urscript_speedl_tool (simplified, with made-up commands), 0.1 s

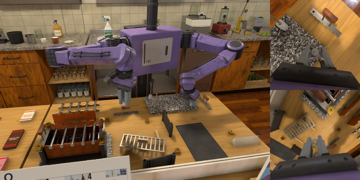R -47 425 645, -2 100 -3, -86 0 51, 20. L 348 596 892, 34 90 29, 65 0 -76, 35. Base. Camera 636, 0 49 87, 100 0 0

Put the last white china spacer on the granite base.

right: speedl(in_tool([-0.196, -0.148, -0.016, -0.02, 0.34, 0.28]), a=5)
right: rq_move(255)
left: speedl(in_tool([0.078, 0.005, -0.142, 0.00, 0.00, 0.00]), a=5)
left: rq_move(159)
set_base([0.000, 0.000, 0.00])
